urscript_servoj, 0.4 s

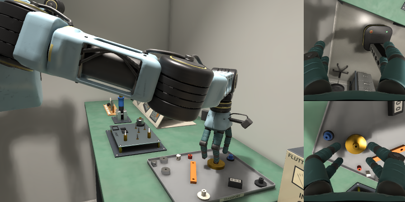R joints 67 45 -74 76 -105 86 12, 546 -285 45, -1 1 -100, -95 -30 0, 52, tips 18 -34 131, 19 34 131, -19 34 131, -19 -33 131. L joints 118 103 -88 133 -73 115 -56, 281 382 273, 0 0 -100, 0 -100 0, 112, tips 19 66 131, 19 -66 131, -19 -66 131, -19 66 131. Torso joints 684. Base. Camera 11 -693 373, 57 78 -26, 81 -58 2
servoj([1.1687, 0.7899, -1.2850, 1.3320, -1.8308, 1.4993, 0.2085]) # right
rq_move(136) # right
set_thumb([0.018, -0.034, 0.131]) # right
set_index([0.019, 0.034, 0.131]) # right
set_middle([-0.019, 0.034, 0.131]) # right
set_ring([-0.019, -0.033, 0.131]) # right
servoj([2.0622, 1.8019, -1.5355, 2.3270, -1.2810, 2.0151, -0.9804]) # left
rq_move(0) # left
set_thumb([0.019, 0.066, 0.131]) # left
set_index([0.019, -0.066, 0.131]) # left
set_middle([-0.019, -0.066, 0.131]) # left
set_ring([-0.019, 0.066, 0.131]) # left
set_torso([0.684])
set_base([0.000, 0.000, 0.0000])

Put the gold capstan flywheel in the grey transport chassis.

servoj([1.1619, 0.8006, -1.2860, 1.3179, -1.8333, 1.4845, 0.1759]) # right
set_thumb([0.018, -0.035, 0.131]) # right
set_ring([-0.019, -0.034, 0.131]) # right
